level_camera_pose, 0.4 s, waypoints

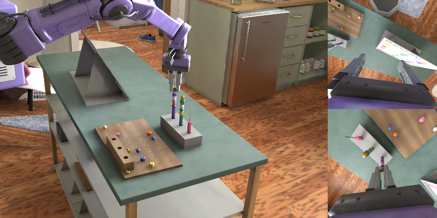R 60 551 1276, 0 100 0, -99 0 15, 12. L -221 319 1485, 0 100 1, -63 0 77, 94. Base. Camera 721, 2 45 89, 100 -4 0
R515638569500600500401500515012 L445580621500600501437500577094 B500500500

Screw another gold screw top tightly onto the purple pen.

R515639569500600500401500515008 L445580621500600500437500577094
